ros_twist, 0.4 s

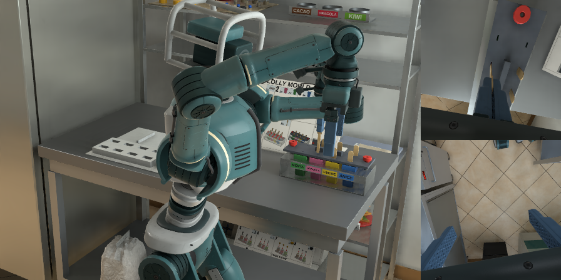R 387 -294 492, 0 0 -100, 0 100 0, 110. L 239 556 206, 0 0 -100, 17 99 0, 1. Base. Camera 520 -1452 930, -30 88 -36, 94 33 2

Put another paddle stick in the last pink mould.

right_twist: {linear: {x: 0.000, y: 0.000, z: 0.000}, angular: {x: 0.00, y: 0.00, z: 0.00}}
right_gripper: {position: 0.110}
left_twist: {linear: {x: 0.000, y: 0.000, z: -0.022}, angular: {x: 0.00, y: 0.00, z: 0.00}}
left_gripper: {position: 0.000}
cmd_vel: {linear: {x: 0.000, y: 0.000}, angular: {z: 0.000}}
